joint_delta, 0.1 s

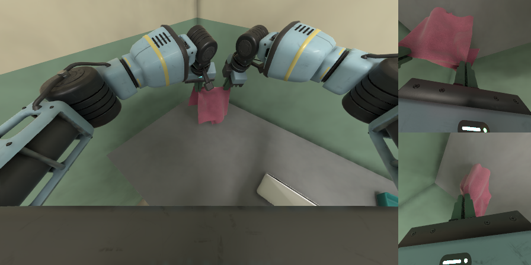R joints 115 22 -94 68 86 -68 -53, 676 -119 240, 37 17 -92, -91 -14 -39, 4. L joints 110 1 -83 57 65 -85 63, 658 5 241, 39 5 -92, -14 99 -1, 2. Torso joints 461. Base. Head 0 52. Camera 155 0 572, 62 0 -78, 0 -100 0

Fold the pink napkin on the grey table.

R500500500500500500501501 L500500500500500500499503 B500500500 E499500
